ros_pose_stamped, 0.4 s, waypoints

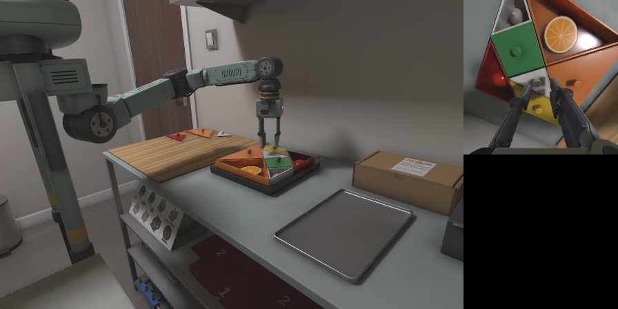R 709 -263 94, -1 1 -100, -49 87 1, 34. Base. Camera 29 -857 369, 61 72 -33, 75 -66 -6
pose: {position: {x: 0.7087, y: -0.2630, z: 0.0935}, orientation: {x: 0.253, y: -0.968, z: -0.004, w: 0.004}}
gripper: {position: 0.0338}
base: {forward: 0.0000, left: 0.0000, turn_left: 0.000}

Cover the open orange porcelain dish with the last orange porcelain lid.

pose: {position: {x: 0.7395, y: -0.1106, z: 0.0976}, orientation: {x: 0.299, y: -0.954, z: -0.003, w: 0.000}}
base: {forward: 0.0000, left: 0.0001, turn_left: 0.001}
